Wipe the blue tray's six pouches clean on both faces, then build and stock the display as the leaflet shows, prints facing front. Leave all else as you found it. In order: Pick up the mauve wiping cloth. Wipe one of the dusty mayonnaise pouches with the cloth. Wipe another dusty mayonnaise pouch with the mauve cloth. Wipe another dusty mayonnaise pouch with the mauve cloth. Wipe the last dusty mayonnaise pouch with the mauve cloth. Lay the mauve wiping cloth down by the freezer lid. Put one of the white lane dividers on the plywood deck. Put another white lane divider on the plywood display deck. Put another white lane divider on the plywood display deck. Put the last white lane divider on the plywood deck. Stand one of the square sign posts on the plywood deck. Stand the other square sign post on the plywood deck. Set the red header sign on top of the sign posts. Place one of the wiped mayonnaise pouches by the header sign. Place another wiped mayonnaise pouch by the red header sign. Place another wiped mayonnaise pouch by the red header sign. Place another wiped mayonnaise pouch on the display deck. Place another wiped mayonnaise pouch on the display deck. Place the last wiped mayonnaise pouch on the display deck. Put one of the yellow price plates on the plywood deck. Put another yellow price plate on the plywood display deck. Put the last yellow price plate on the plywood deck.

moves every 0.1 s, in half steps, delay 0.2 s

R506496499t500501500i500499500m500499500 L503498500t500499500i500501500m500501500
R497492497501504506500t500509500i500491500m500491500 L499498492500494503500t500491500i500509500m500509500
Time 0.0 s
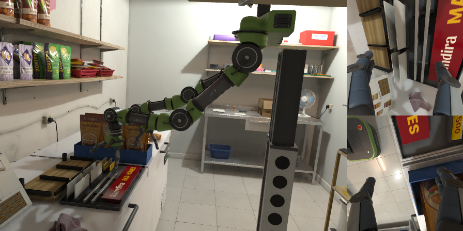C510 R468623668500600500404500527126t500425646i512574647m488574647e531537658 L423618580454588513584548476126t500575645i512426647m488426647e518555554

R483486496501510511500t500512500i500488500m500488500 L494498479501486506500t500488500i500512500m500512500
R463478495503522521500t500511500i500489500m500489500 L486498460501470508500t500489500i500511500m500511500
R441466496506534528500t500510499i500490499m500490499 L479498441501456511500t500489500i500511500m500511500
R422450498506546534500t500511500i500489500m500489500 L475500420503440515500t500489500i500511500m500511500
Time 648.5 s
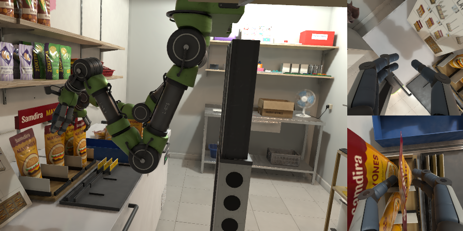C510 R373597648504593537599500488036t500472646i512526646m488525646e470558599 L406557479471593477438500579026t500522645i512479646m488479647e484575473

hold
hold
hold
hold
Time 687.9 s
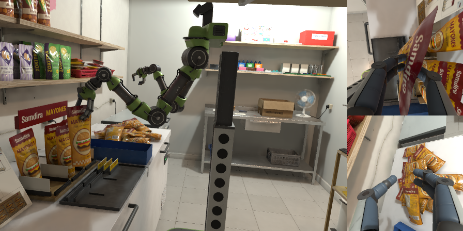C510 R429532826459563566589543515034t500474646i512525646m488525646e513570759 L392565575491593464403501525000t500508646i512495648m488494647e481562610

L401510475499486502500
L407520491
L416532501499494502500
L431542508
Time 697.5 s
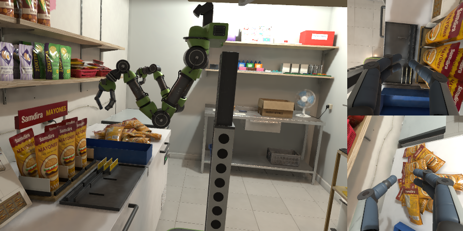C510 R429531827459563566589543515034t500474646i512525646m488525646e513570761 L416555603496594466401501513014t500516645i512485647m488485646e491570625

B500455500
B500448500
B500443500
B500441501
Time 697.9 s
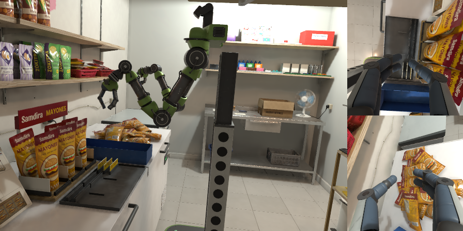C510 R431532843459563566589543515034t500474646i512525646m488525646e516570780 L419555619496594466401501513014t500516645i512485647m488485646e493570643

B501443501
B501447500
B500454500
B500462500
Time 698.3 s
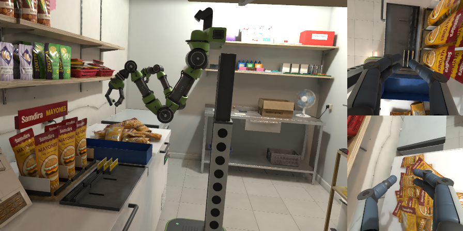C510 R434532869459563566589543515034t500474646i512525646m488525646e518570804 L422555645496594466401501512014t500516645i512485647m488485646e496570668

B500473500
B500485500
hold
hold
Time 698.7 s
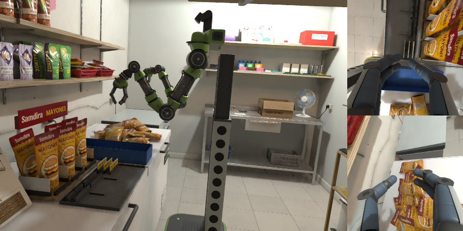C510 R436532884459563566589543515034t500474646i512525646m488525646e520570816 L424555661496594465401501512014t500516645i512485647m488485646e498570680

hold
hold
hold
hold
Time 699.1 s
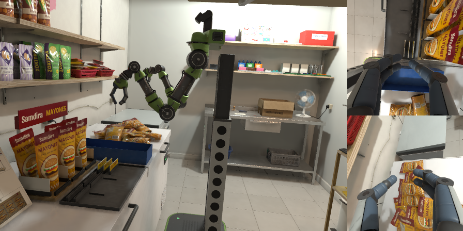C510 R436531882459563566589543515034t500474646i512525646m488525646e520570816 L423556658496594466401501512014t500516645i512485647m488485646e498570680

hold
hold
hold
hold
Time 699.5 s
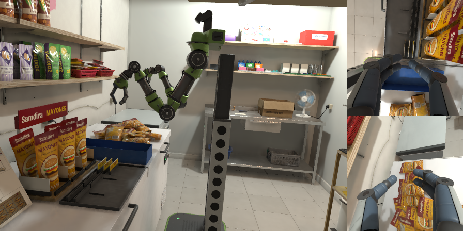C510 R436532884459563566589543515034t500474646i512525646m488525646e520570817 L424555660496594466401501512014t500516645i512485647m488485646e498570680

hold
hold
hold
R503500500 L503500500
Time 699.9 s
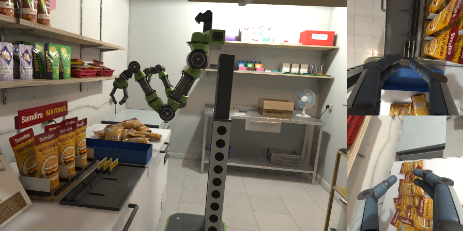C510 R436532883459563566589543515034t500474646i512525646m488525646e520570816 L424555659496594466401501512014t500516645i512485647m488485646e498570680

R503506500e497508500 L503506500e497508500
R503516497e497518500 L501516498e497518500
R503528497e497530500 L501528498e497530500
R501538498e497540500 L501540498e497540500
